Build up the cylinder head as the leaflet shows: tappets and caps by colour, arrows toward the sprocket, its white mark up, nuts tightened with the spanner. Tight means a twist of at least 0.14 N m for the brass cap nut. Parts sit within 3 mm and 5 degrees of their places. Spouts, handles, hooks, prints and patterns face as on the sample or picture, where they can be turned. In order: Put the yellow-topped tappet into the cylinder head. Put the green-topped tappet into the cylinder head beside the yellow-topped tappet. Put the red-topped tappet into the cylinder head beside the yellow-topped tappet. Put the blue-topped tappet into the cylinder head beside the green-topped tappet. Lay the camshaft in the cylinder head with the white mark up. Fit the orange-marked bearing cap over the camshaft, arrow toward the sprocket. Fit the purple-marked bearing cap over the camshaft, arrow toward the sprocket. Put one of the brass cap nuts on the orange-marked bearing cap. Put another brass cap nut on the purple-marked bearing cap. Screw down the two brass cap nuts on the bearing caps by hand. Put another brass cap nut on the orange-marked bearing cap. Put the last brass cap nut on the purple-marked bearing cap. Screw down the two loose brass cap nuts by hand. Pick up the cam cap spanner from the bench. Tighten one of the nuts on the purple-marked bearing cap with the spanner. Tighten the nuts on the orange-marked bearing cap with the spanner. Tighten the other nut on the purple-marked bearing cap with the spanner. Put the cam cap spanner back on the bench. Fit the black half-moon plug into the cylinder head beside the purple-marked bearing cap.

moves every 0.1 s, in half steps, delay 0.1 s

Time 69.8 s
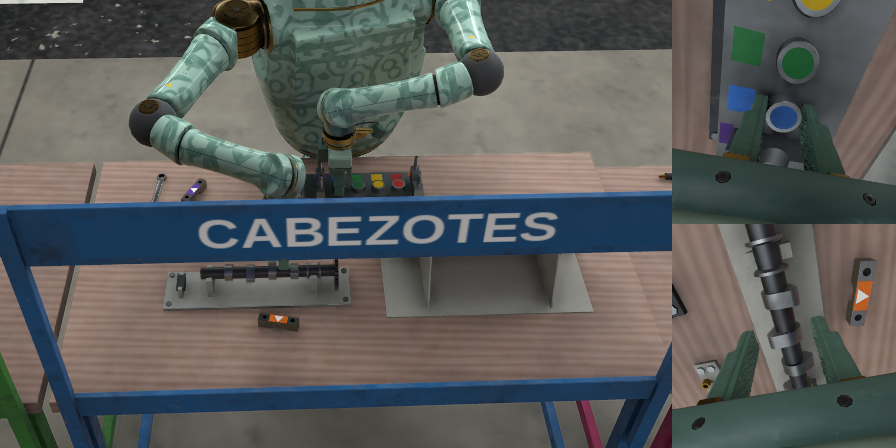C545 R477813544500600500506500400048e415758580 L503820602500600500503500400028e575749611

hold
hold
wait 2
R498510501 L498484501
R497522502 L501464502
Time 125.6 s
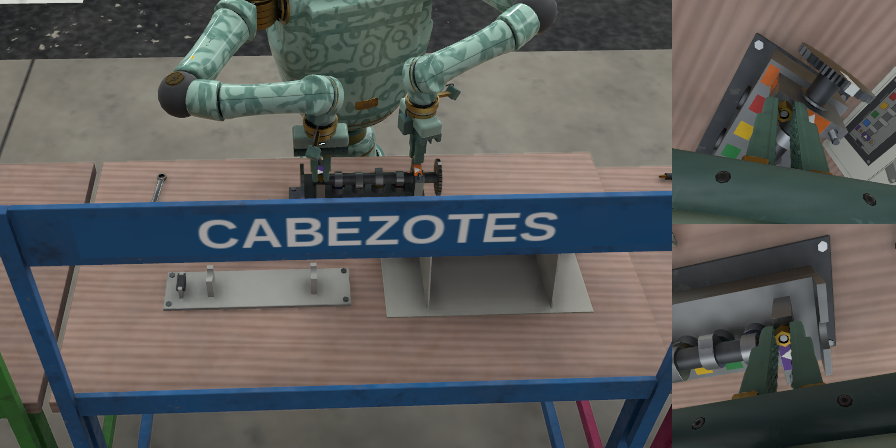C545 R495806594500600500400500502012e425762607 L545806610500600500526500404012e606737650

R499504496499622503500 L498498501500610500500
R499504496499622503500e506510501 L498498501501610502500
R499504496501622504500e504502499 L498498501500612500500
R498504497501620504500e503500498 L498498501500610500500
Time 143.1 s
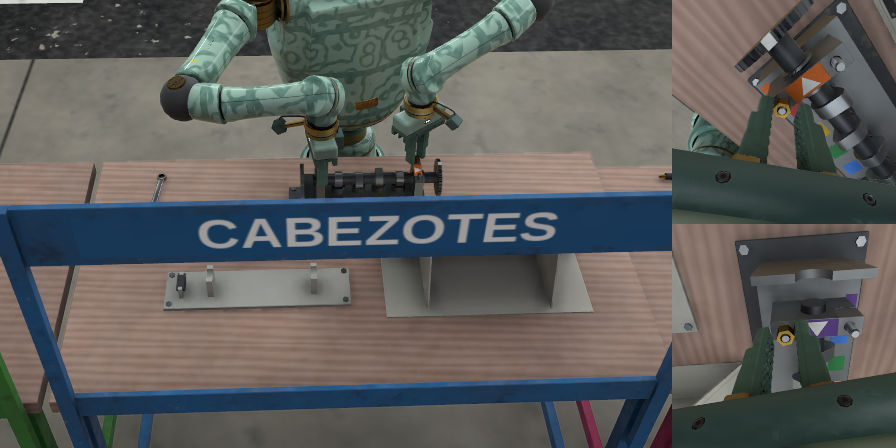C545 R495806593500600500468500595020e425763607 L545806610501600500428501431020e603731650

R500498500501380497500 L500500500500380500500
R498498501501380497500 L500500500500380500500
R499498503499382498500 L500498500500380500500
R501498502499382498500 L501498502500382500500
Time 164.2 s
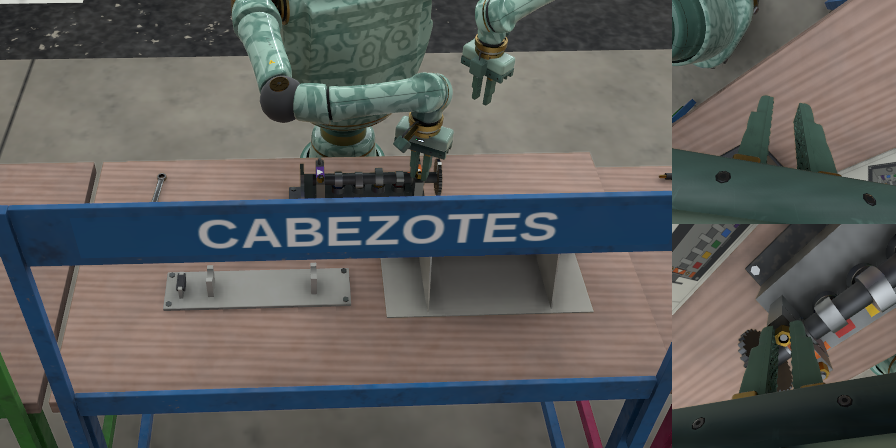C545 R548805596500600500409500540012e476760601 L585797651500600500571500429020e643729694

hold
hold
hold
hold
R502500499500548500500
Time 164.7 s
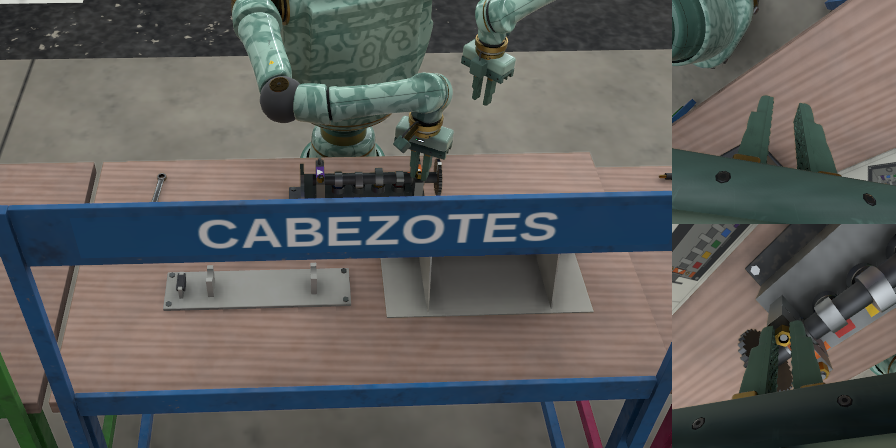C545 R548805596500600500408500540012e476760601 L585797650500600500571500429020e643729694

R502500499498596501500e504508502
R502500499499618503500e501502502
R500500500499618503500e503496501
R500500500499618503500
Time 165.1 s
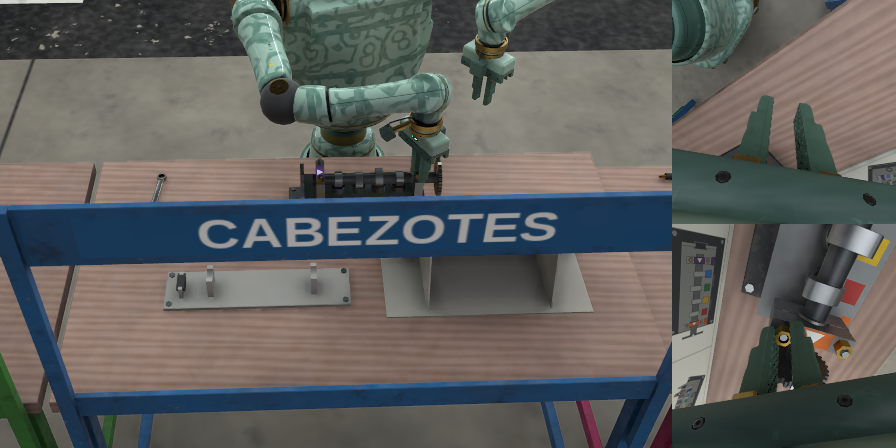C545 R548805596500600500452500588012e476761601 L585797650500600500571500429020e643729694

R500500500499610503500
R501500502499570503500
R499500503501528502510
R499500503501504502508
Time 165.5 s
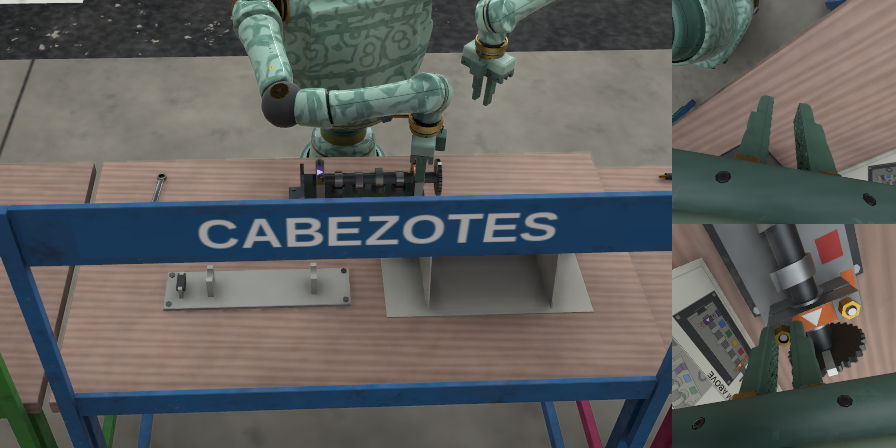C545 R548805596500600499514501599012e477763602 L585797650500600500571500429020e643729694

hold
hold
hold
hold
R500480500 L494498494500488500500
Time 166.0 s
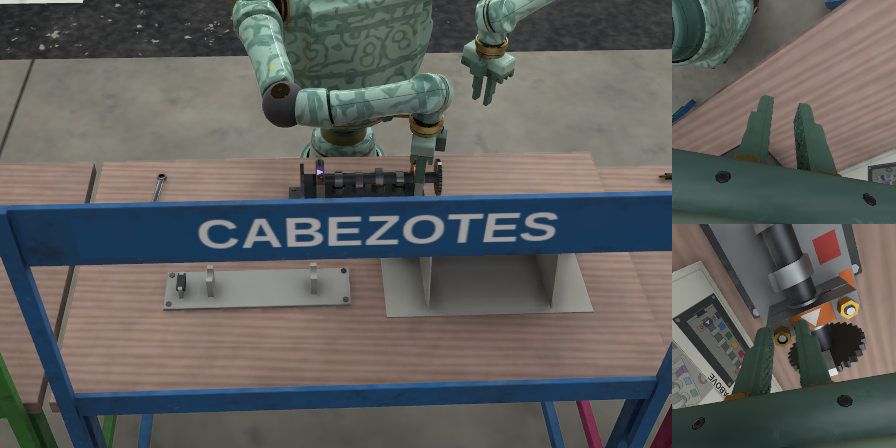C545 R548805596500600500514500599020e477763602 L585797650500600500571500429020e643729694

R498460501 L488496486500474500500
R484434498500490500500 L481494474500456500500
R463424496502476499503 L474494464500438500500
R425438492502452499500 L467494457500424500500
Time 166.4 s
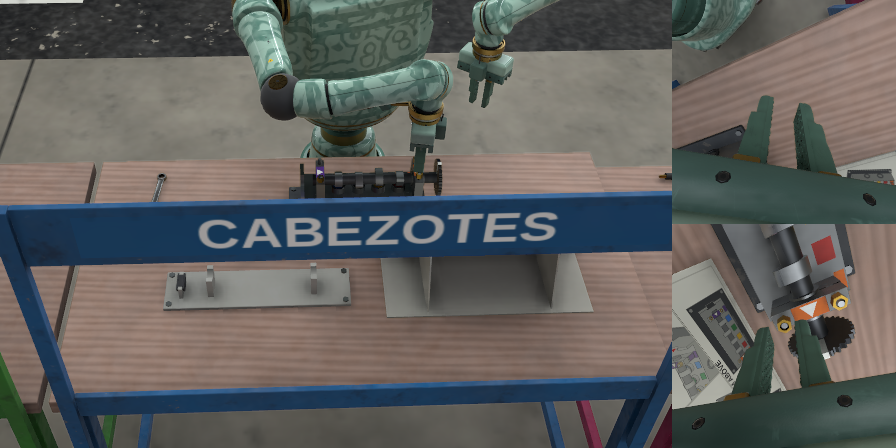C545 R546796596500600500509500600022e476758601 L583796646499600500585500448020e642729691

R389466488502430499500 L463494452502416499500
R367492485500416500500 L462494451502414499500
R362508484500410500500 L462496451500414500500
R361518486502410499500 L465496451499414498500
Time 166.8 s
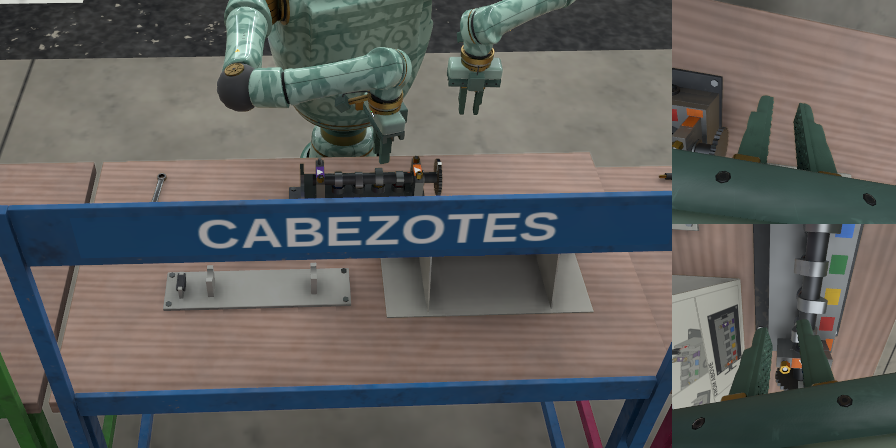C545 R523790593500600499458501591023e456750598 L575795636500600501600500506020e636730679

R362524488502412499500 L466498453499416498500
R361528486500410500500 L463498452500414500500
R361532486500410500500 L463500452500414500500
R361538486500410500500 L465500451499414498500
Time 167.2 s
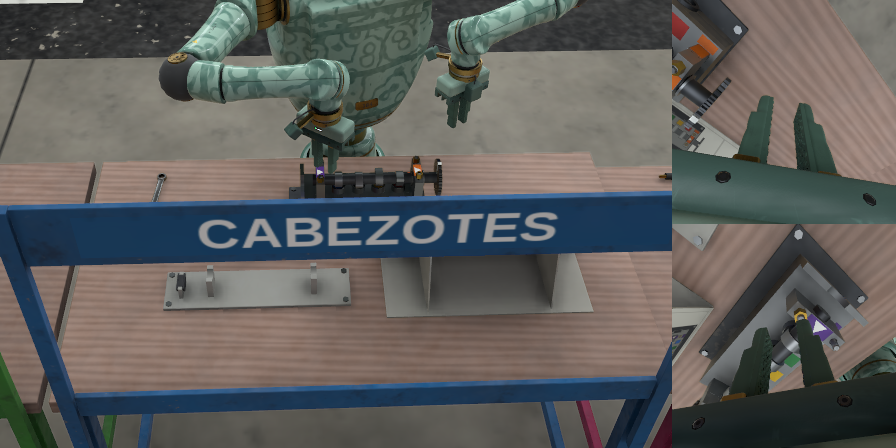C545 R494795590500600499412501547023e427749605 L567795626500600500577500564020e629732668

R361540486500410500500 L464500449499414498500
R363542485500410500500 L463502452500414500500
R365546484500412500500 L465504451498414501500
R364550487500412500500 L465506451497414499500
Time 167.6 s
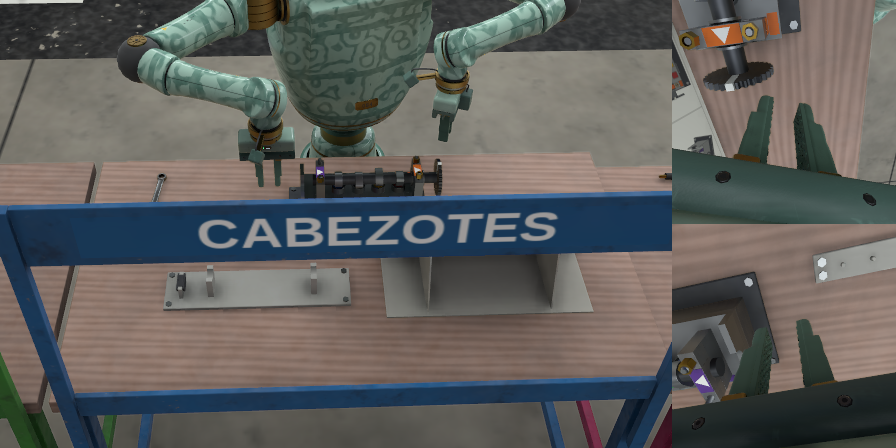C545 R465804586501600500401501483023e404749620 L560795615500600501524499597020e620735659

R367552488500412500500 L465506451499414498500
R370556488500414500500 L463508452500414500500
R376560487500418500500 L465510451500414500500
R397558489498432501500 L467514454500422500500
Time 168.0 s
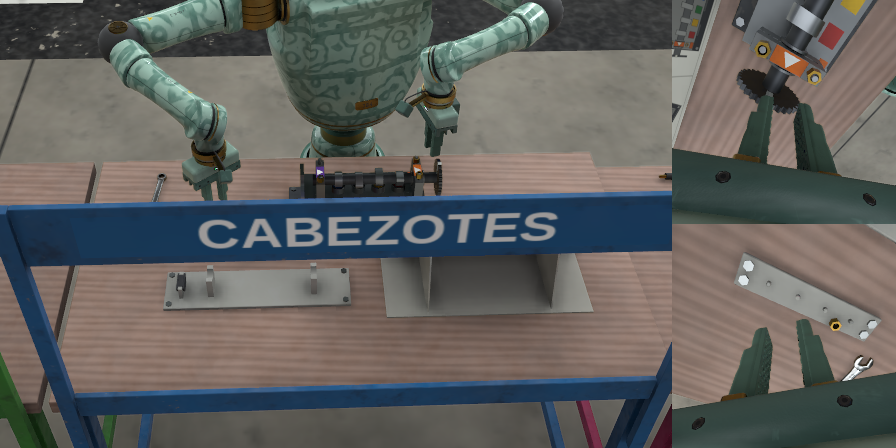C545 R437816583501600501430501429023e391750636 L552797605500600501462500593020e610739651

R420554491498446501500 L472516458498430501500
R446544495498464501500 L480518473498448501500
R472534497500480500500 L489518483497468499500
R488520501500492500500 L496512493
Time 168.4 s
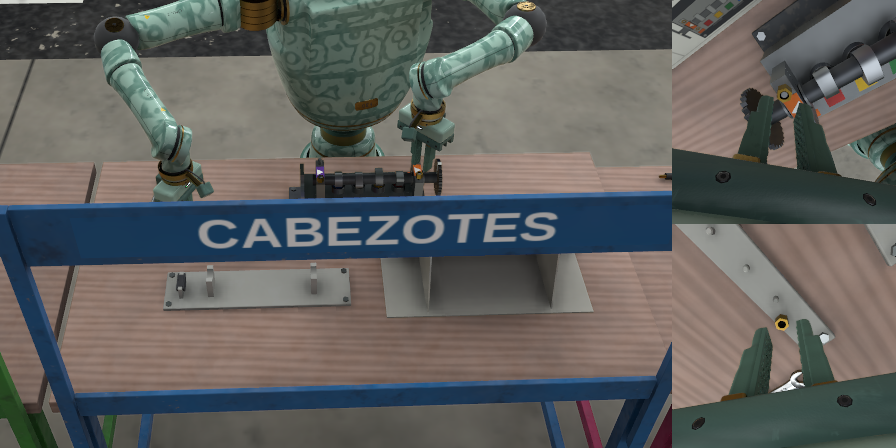C545 R422827581500600500458500409023e388751642 L546801597500600501426500567020e601744647

L499504498
L500500500500500500500
hold
hold
